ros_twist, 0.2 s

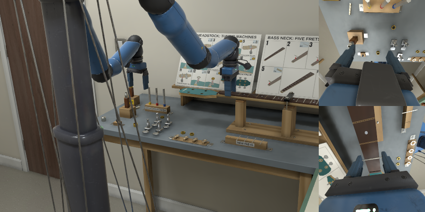R 661 -136 183, 1 0 -100, -98 -18 -1, 55. L 529 328 179, 0 0 -100, 0 -100 0, 94. Base. Camera -866 -1021 734, 71 62 -33, 64 -77 -6

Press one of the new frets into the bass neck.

right_twist: {linear: {x: -0.002, y: 0.000, z: -0.029}, angular: {x: 0.00, y: 0.00, z: 0.00}}
right_gripper: {position: 0.044}
left_twist: {linear: {x: 0.000, y: 0.000, z: 0.000}, angular: {x: 0.00, y: 0.00, z: 0.00}}
left_gripper: {position: 0.094}
cmd_vel: {linear: {x: 0.000, y: 0.000}, angular: {z: 0.00}}
